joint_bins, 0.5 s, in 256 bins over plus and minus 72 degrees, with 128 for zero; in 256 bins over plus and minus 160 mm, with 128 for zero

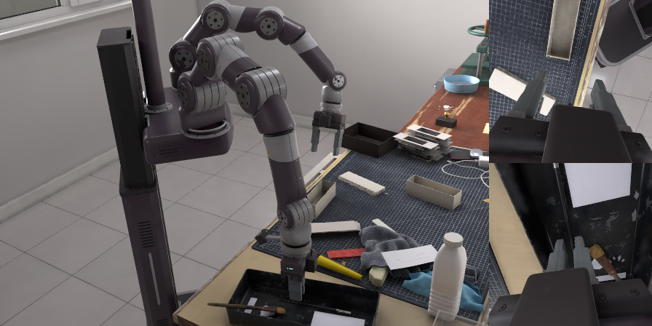R joints 68 47 47 71 1 16 -37, 205 -539 39, 0 1 -100, -52 -86 -1, 14. L joints -19 44 43 54 25 50 -131, 453 -24 140, -23 -26 -94, -74 67 0, 65. Torso joints 781. Camera -41 -1444 858, 14 88 -45, 98 -19 -7

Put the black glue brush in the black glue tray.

128 98 124 148 127 142 129 136 128 128 128 128 128 128 128 176 128
